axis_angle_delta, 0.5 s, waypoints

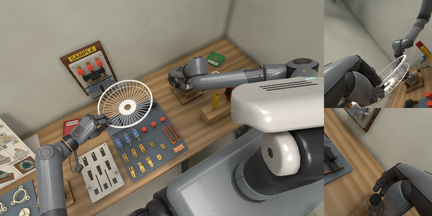R 575 -166 105, 0 0 -100, 95 30 0, 30, tips 17 24 124, 26 70 125, 6 70 124, -13 40 66. L 490 209 230, 24 -64 -73, -25 68 -69, 0, tips 17 -42 123, 24 -54 124, 6 -51 124, -14 -43 57. Base. Camera 58 140 928, 47 -18 -87, -50 -86 -9

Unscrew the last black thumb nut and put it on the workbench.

right position: -0.1 0.0 -0.2; rotation: 0.49 -0.58 0.65 0.1; gripper: 2.0; thumb: 0.0 0.5 0.0; index: 0.0 -0.5 0.0; middle: 0.0 -0.4 0.0; ring: 0.0 0.0 -0.1
left position: 0.0 0.0 0.0; rotation: -0.92 -0.39 0.04 0.2; gripper: 0.1; thumb: 0.9 -4.6 -3.2; index: -0.3 3.2 -2.2; middle: 0.0 2.7 -2.1; ring: 0.0 0.0 0.0
base: 0.0 0.0 0.0
